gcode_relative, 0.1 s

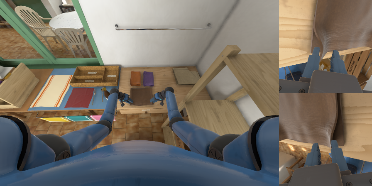R 543 -134 853, 2 53 -85, 5 -85 -53, 24. L 536 92 854, 5 -53 -85, 2 -85 53, 25. Base. Head 0 58. Camera 99 0 1717, 53 0 -85, 0 -100 0

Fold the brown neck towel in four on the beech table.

T1 G91 G1 X-0.3 Y-7.2 Z7.7
T2 G91 G1 X-0.2 Y7.1 Z7.8
